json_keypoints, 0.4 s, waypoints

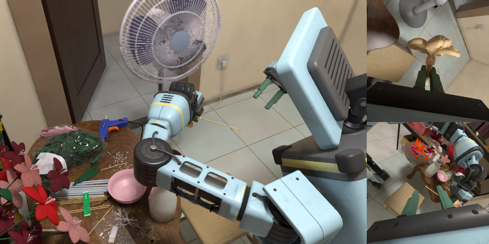R 479 11 341, -15 80 -59, 57 55 61, 45. L 655 150 183, 23 -45 -86, 42 -75 51, 11. Camera -133 671 1011, 64 -38 -67, -48 -88 4
{"right": {"points": [497.3, -84.0, 411.5, 460.8, -6.5, 321.5, 497.8, 29.5, 360.8]}, "left": {"points": [627.3, 203.4, 286.5, 661.8, 137.9, 190.9, 648.8, 161.2, 175.2]}}

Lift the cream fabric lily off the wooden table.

{"right": {"points": [488.7, -69.4, 409.7, 464.7, -0.3, 309.2, 485.8, 41.7, 354.0]}, "left": {"points": [619.1, 181.9, 296.6, 641.8, 96.5, 214.1, 630.3, 115.6, 196.2]}}
